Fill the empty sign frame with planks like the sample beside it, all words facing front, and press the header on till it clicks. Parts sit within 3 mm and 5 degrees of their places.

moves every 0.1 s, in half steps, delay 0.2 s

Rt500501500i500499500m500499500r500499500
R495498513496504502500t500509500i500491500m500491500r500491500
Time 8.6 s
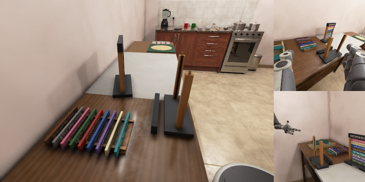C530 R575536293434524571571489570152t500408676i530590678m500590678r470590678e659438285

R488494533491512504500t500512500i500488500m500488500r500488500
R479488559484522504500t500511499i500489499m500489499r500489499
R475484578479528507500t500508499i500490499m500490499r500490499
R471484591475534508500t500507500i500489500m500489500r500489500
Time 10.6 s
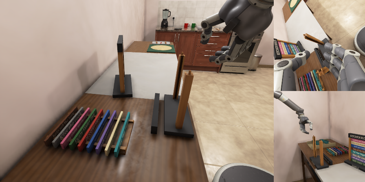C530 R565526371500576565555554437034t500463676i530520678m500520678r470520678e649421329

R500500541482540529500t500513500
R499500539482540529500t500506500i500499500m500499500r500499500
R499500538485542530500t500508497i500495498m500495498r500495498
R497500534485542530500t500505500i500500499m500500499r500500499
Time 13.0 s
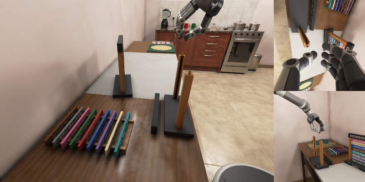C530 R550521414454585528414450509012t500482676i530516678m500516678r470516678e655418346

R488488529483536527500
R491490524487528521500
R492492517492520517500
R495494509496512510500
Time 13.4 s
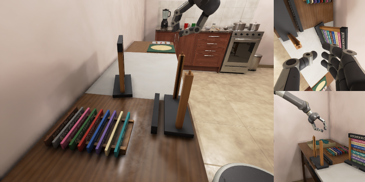C530 R548518421446578531431438538012t500482676i530516678m500516678r470516678e655418347

hold
hold
R500500500500500500500
B501500504
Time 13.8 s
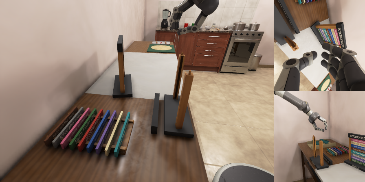C530 R547517422444577532436436543012t500482676i530516678m500516678r470516678e655418347

B503500513
B506500526
R497500497 B509500539
B512501550
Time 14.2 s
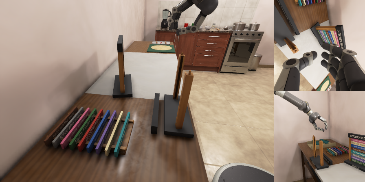C530 R543517416443577530435436540012t500482676i530516678m500516678r470516678e654418346

B514501558
R499500498 B516501564
B517501570
R500500498 B518501573
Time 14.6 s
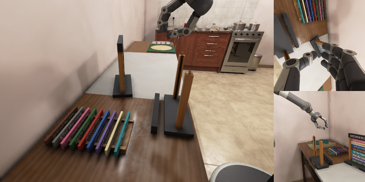C530 R525517389439577520429436528012t500482676i530516678m500516678r470516678e647418340

B518501574
B517501572
B516501567
B515501560
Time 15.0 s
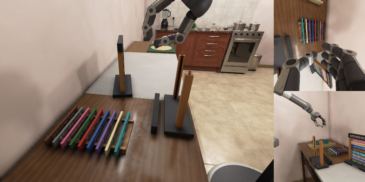C530 R511517351436577505424436511012t500482676i530516678m500516678r470516678e641418330

B513501552
R500500502 B510501542
B507500530
R501498504 B504500518
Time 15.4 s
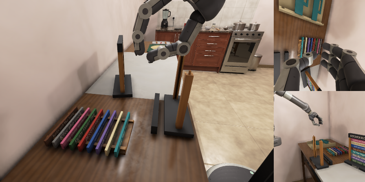C530 R506517321436577495423436499012t500482676i530516678m500516678r470516678e637418322

R501500504 B503500505
B510500494
R500500502 B523500484
B537499476
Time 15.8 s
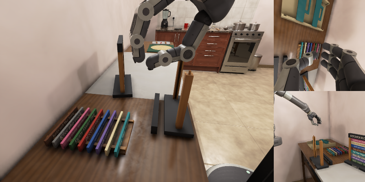C530 R505517317436576493424436497012t500482676i530516678m500516678r470516678e635418320

B548499469
R496502501 B555498466
B558498463
R500500502 B558498464
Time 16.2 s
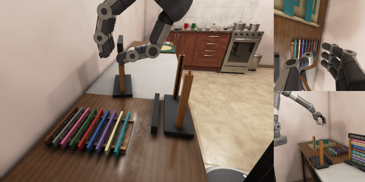C530 R484517325436577499423436503012t500482676i530516678m500516678r470516678e615418317

B553498467
B545499472
B534499480
B520500487
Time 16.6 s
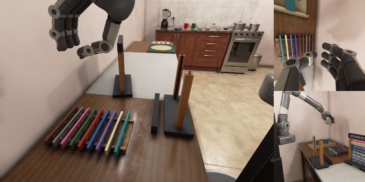C530 R460517337436577505424436511012t500482676i530516678m500516678r470516678e591418316

R504498498 B507500495
R506496498
hold
hold
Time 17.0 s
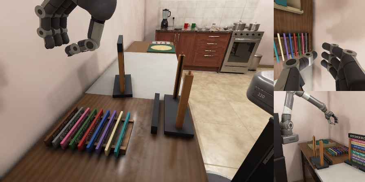C530 R456517340436577507424436513012t500482676i530516678m500516678r470516678e585418316

hold
hold
hold
hold
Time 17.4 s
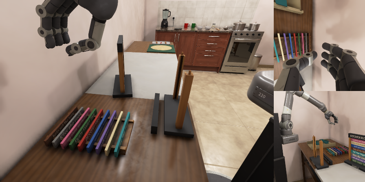C530 R456517340436577507424436513012t500482676i530516678m500516678r470516678e585418316

R494520506498500494500
R488542514494498488500
R480564522492498482500
R474578528490498478500
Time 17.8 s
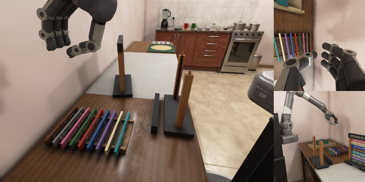C530 R455522341440580505421440514012t500482676i530516678m500516678r470516678e580419315

R474586528488496474500
R474590530486496474500
R471592532488498474500
R471592532488498474500
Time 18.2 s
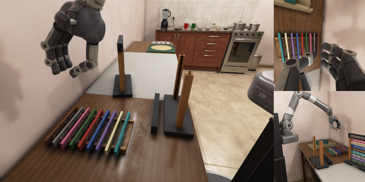C530 R449541347456590497411457516012t500482676i530516678m500516678r470516678e559429317

R474590528488496476500
R476584528488496478500
R480566524490498482500
R486548518494500488500e454556515
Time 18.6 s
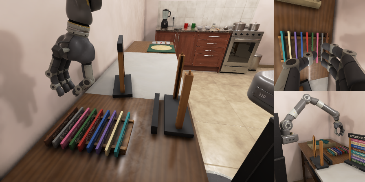C530 R444561354475596488404477517012t500482676i530516678m500516678r470516678e538446323

R494524506498500494500
R498506500
hold
hold
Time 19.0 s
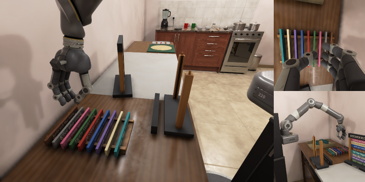C530 R442568356481597485403484517012t500482676i530516678m500516678r470516678e532454325

hold
hold
R502514506502500498500
R504532512506500494500
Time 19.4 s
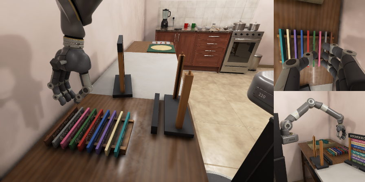C530 R442567356481597485403484517012t500482676i530516678m500516678r470516678e532454325

R504550518510500492500
R504560520512500490500
R508566522514500490500
R506564522514500490500
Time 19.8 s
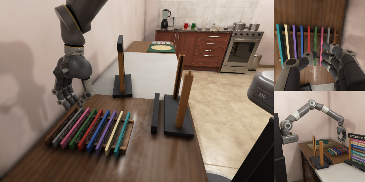C530 R443578360487599492402489516012t500482676i530516678m500516678r470516678e527461324

R506552518512500492500
R504538512508500496500
R502518506504500498500
hold
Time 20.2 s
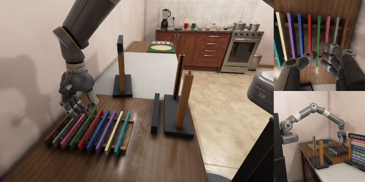C530 R444589364493600500401493516012t500482676i530516678m500516678r470516678e522469322

hold
hold
hold
R500518500502500500500
R502538500
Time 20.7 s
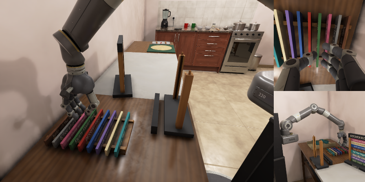C530 R444590364493600501401493516012t500482676i530516678m500516678r470516678e522470322

R500546500
R500544502500502502500
R500536502
R502526500
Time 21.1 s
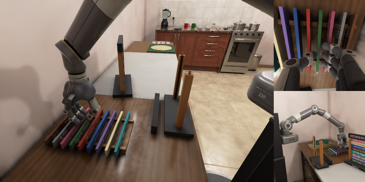C530 R444599364493600501402493516012t500482676i530516678m500516678r470516678e520475322

R500512498
hold
hold
Rt500503500i500496500m500496500r500496500
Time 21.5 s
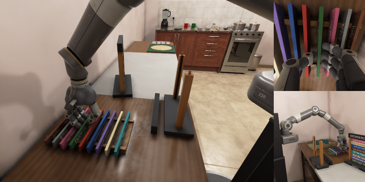C530 R444603364493600502402493516012t500482676i530516678m500516678r470516678e519476323

Rt500504500i500495500m500495500r500495500
Rt500504500i500495500m500495500r500495500
Rt500501500i500499500m500499500r500499500
Rt500506498i500498499m500498499r500498499
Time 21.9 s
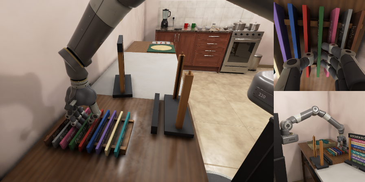C530 R444603364493600501402493516007t500483676i530513678m500513678r470514678e519476323

Rt500511495i500495497m500495497r500495497
Rt500514494i500493497m500493497r500493497
Rt500513494
Rt500513494i500493497m500493497r500493497
